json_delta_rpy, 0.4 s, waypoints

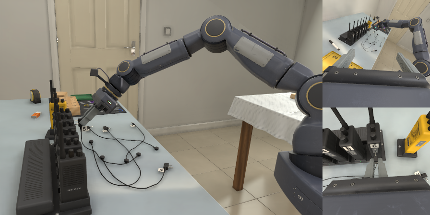R 679 -502 96, 69 13 -71, 18 -98 0, 9. L 329 92 373, 39 -86 -32, -83 -48 28, 110. Camera 621 330 400, -23 -93 -29, -97 23 5

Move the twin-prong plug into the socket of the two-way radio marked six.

{"right": {"position": {"x": 10.0, "y": 2.7, "z": -0.5}, "grip": 0.00}, "left": {"rotation": {"roll": 0.0, "pitch": -0.1, "yaw": 0.0}}}
